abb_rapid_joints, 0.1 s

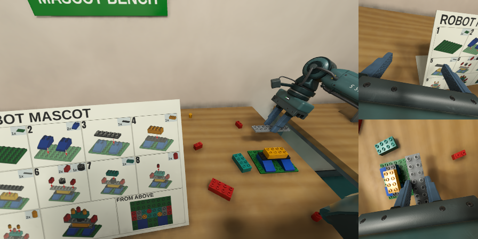R joints 66 82 -54 86 -74 96 -70, 419 -469 96, 7 34 -94, 97 -24 -1, 31. L joints 9 50 44 135 -96 99 2, 373 355 208, 74 -34 -57, -42 -91 -1, 110. Torso joints 250. Base. Camera 113 -27 415, 79 -25 -57, -30 -95 0
T_ROB_R: MoveAbsJ [66.3,81.8,-54.4,85.9,-74.4,96.2,-70.5], vmax, fine, tool0;
T_ROB_R: g_MoveTo 30.6;
T_ROB_L: MoveAbsJ [8.6,49.6,43.9,134.6,-95.6,99.0,1.6], vmax, fine, tool0;
T_ROB_L: g_MoveTo 110.0;
Set_torso [249.6];
Set_base [0.0,0.0,0.0];

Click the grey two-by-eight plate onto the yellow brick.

T_ROB_R: MoveAbsJ [66.1,82.5,-54.4,86.8,-74.1,95.9,-70.3], vmax, fine, tool0;
T_ROB_R: g_MoveTo 0.0;
T_ROB_L: MoveAbsJ [8.6,49.6,44.0,134.6,-95.6,99.0,1.6], vmax, fine, tool0;
Set_base [-0.1,0.0,0.0];
